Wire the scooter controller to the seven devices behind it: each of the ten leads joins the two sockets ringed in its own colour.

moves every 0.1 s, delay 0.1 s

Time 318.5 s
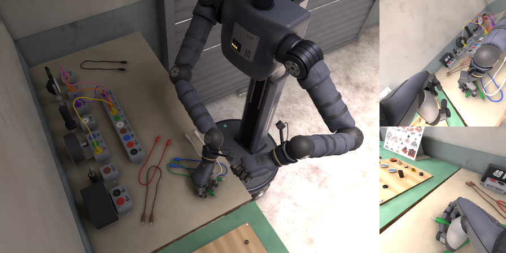C556 R519806380530590467426500433001t518534606i519556607m506543572r490540564l479539558e489753487 L544758377473596495595528515012t517472606i517434607m507457574r490459566l479461559e642756413

Rt500503499m500500497r500500497l500500498
Rm500500497r500500497l500500498
R500501500m500500497r500500497l500500498
hold
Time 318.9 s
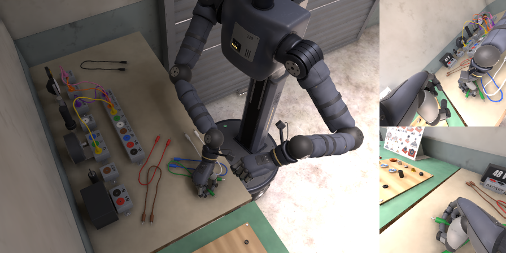C556 R519806381530590467426500433001t517534606i518557608m506543568r490540561l479539555e489754487 L544758377473596495595528515012t517472606i517434607m507457574r490459566l479461559e641756413

Ri501496498m500501498r499501498l500501498
Rm500501498
Rt501504498i501495498m500501498r500501498
R500500500t501505497i501494497m500501498r500501498l500501499
Rt501506497
Rt500503498i501496498r500501499l500501499
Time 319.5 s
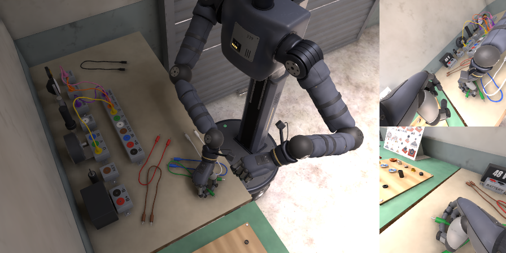C556 R519806381530590467426500433002t518534606i519557608m506545564r490541557l478541552e489754487 L544758377473596495595528515012t517472606i517434607m507457574r490459566l479461559e641756413

Rt500503499
Rr500501500
R500498500t500505498i501494497m500500501l501500501 Lt500503500i500498500
R500493500t501507496i501492496
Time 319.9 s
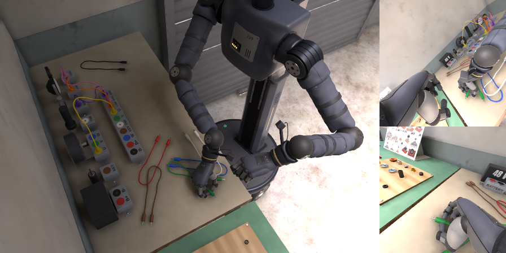C556 R519806381530590467426500433002t518534606i519557608m506545564r490542557l478542551e489753487 L544758377473596495595528515012t517472606i517434607m507457574r490459566l479461559e641756413

R500483500t501508496m500500499l501500500
R500470500i501491496r500500499l500500499e487483495
R499457502500498501500t501508496e479473493
R497447504500495502500e476470495
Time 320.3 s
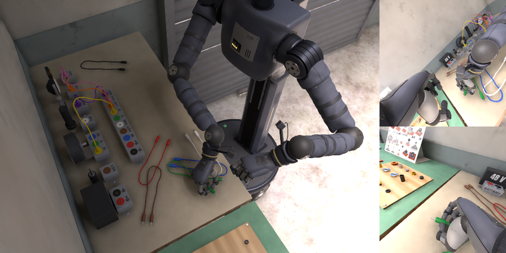C556 R519796381530590467426500432001t518534606i519556608m506545563r490543556l479542551e484747485 L544758377473596495595528515016t517475606i517432607m507457574r490459566l479461559e641756413

R496442505499493502500t501510495i502490494e473462496
R496439506499492502500t501512494i502488493e473458498
R495439507499491502500t502514493i503487492e473452501 L497501505
R495439508499489502500t502516491i502485490e474448504 L493502512500502499500
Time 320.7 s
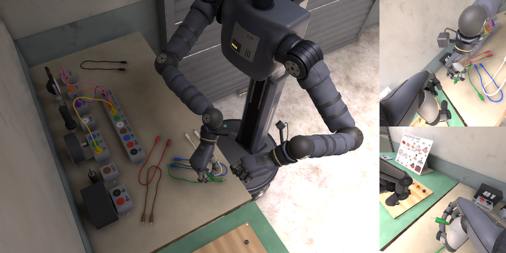C556 R517774383530590469433496426001t518534606i520556608m506545563r490543556l478542551e475734484 L543758377473596495595528515016t517475606i517432607m507457574r490459566l479461559e641756412

R494439509498489502500t503518489i500484489e478448506 L486504524499504498500
R494440509498489502500t503517490i503485490e482456509 L477507538497507496500
R494440509498488502500i503484490e485464511 L471509547496510495500
R494439509497487502500t502513493i502488493r499501499 L469510550496512495500
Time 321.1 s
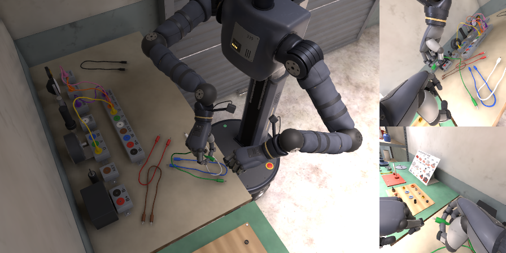C556 R515747386531590471446492416001t517535606i519556608m506545563r490543556l478542551e465712487 L537760387476597495597524508016t517475606i517432607m507457574r490459566l479461559e639755410

R493439509497487502500t502509496i502492496m500500499 L469510551495513494500e466506483
R494440508497487502500t502508496i501492496 L469510552494514494500e455514487
R494440511497487502500 L468509553494514495500e447519492
R493441515497487502500i500492495 L468510553493515495500e442520498
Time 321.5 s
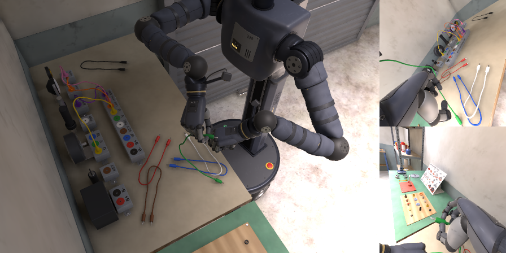C556 R512716391534590474466486407001t518534606i520556608m506545562r489543556l478542551e460696493 L522765413484598490598514485016t517475606i517432607m507457574r490459566l479461559e618761402

R492446524496486502500 L468510553493515495500e439519504
R491452534496486502500 L469510553493514496500e440517509
R491462544496487501500 L471509550494512497500
R492474553496487501500t501510494i502490494m500500501e479508532 L474508545495510498500
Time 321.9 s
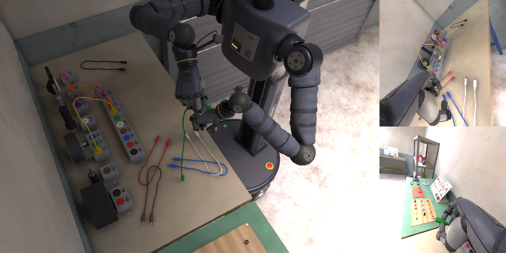C556 R509695401536590476484480403001t518534606i519556608m506545562r489543556l478542551e456690499 L510769432488598483594505465016t517475606i517432607m507457574r490459566l479461559e597767404

R492486558497487501500t501512493i502488493e478517535 L480507535496507499500
R492496559497487500500t502514493i503487492e479520539 L486505524498504499500
R493503560497488500500t502516491i502485490 L492503513500502500500
R494505560498488500500t503517490i501484489 L498501505500501500500
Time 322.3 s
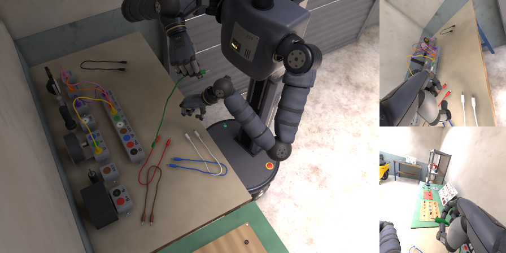C556 R505688429540589477506473404001t517534606i520556608m506545563r489543556l478542551e444698520 L500772449489597478589500455016t517475606i517432607m507457574r490459566l479461559e579770410

R494505560498488500500t503518489
R494506561498489500500
R493508561498490500500 L500500500
R491509560498491500500
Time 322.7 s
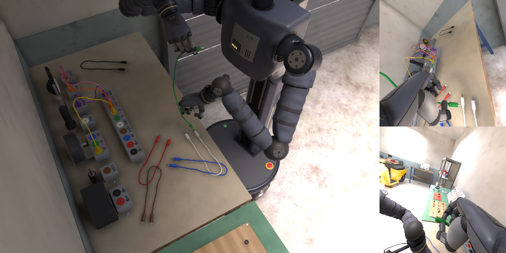C556 R503689453543588480520469407001t518535606i519556608m506545563r489543556l478542551e441706536 L500772449489597478589500454016t517475606i517432607m507457574r490459566l479461559e579770410

R490513556499492499500
R488520548500494499500e508523556
R485526529500496500500e510520545
R483529504
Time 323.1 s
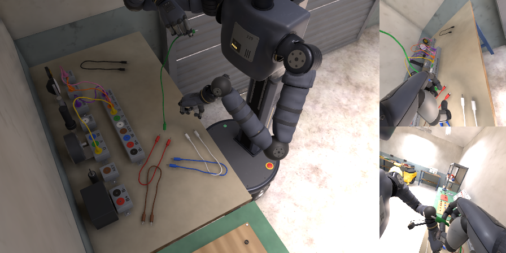C556 R497696479545587481531465411001t518535606i519556608m506545563r489543556l478542551e443718565 L499772449489597478589500454016t517475606i517432607m507457574r490459566l479461559e579770410

R481528485t502516491i503485490
R479524476t501511494i502489493m500500499
R477520474t501508497i502492496
R477517475t501508496
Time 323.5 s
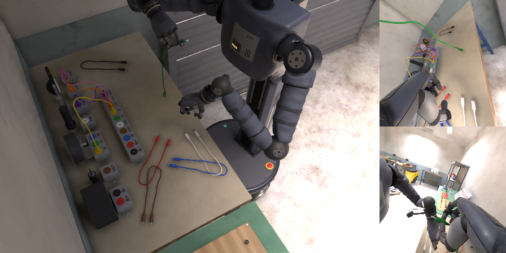C556 R490707475545587482532466412001t518535606i521556608m506545563r489543556l478542551e444723564 L499773449489597478589500454016t517475606i517432607m507457574r490459566l479461559e579770410

R477515475t502510495i498490494
R476514474t503512493i500488492m500500501
R476513474t502509496i499492495
R477512475
